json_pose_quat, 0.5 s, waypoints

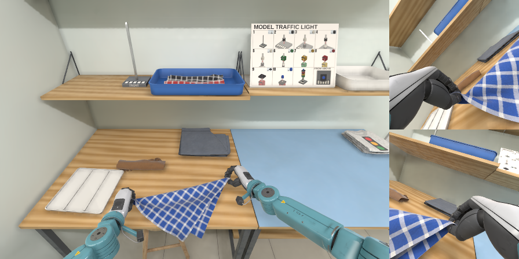R 635 -144 872, 42 44 -80, 88 1 47, 1, tips 16 42 122, 21 56 123, 4 60 124. L 533 245 870, 56 6 -83, -82 -8 -56, 0, tips 15 -43 123, 21 -54 125, 4 -53 124. Base. Head 0 34. Camera 127 0 1478, 83 0 -56, 0 -100 0
{"right": {"position": [0.635, -0.144, 0.872], "rotation": [0.011, 0.627, 0.710, 0.320], "gripper": 0.001, "thumb": [0.016, 0.042, 0.122], "index": [0.021, 0.056, 0.123], "middle": [0.004, 0.060, 0.124]}, "left": {"position": [0.533, 0.245, 0.870], "rotation": [0.219, -0.710, 0.640, -0.197], "gripper": 0.000, "thumb": [0.015, -0.043, 0.123], "index": [0.021, -0.054, 0.125], "middle": [0.004, -0.053, 0.124]}, "base": [0.000, 0.000, 0.000], "head": [0.001, 0.600]}

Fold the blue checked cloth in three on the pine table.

{"right": {"position": [0.656, -0.146, 0.842], "rotation": [0.019, 0.628, 0.708, 0.322], "gripper": 0.000, "thumb": [0.017, 0.044, 0.121], "index": [0.021, 0.054, 0.123], "middle": [0.004, 0.060, 0.123]}, "left": {"position": [0.544, 0.245, 0.842], "rotation": [0.221, -0.709, 0.639, -0.198], "thumb": [0.017, -0.052, 0.119], "index": [0.021, -0.046, 0.122], "middle": [0.004, -0.052, 0.123]}, "head": [0.003, 0.600]}
